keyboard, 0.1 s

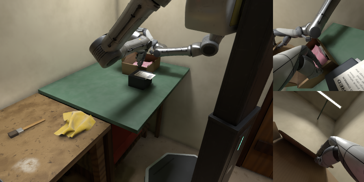R -11 311 1362, -89 12 44, -11 -99 5, 0, tips 18 48 133, 21 64 136, 6 64 137, -12 62 132. L 33 458 1139, -13 99 7, -46 1 -89, 0, tips 17 -41 134, 19 -59 135, 7 -48 71, -11 -46 63. Base. Camera 1350, 1 50 87, 100 -3 0

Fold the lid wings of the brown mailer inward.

R> d1 r1 index 0 1 0 middle 0 1 0 ring 0 1 0
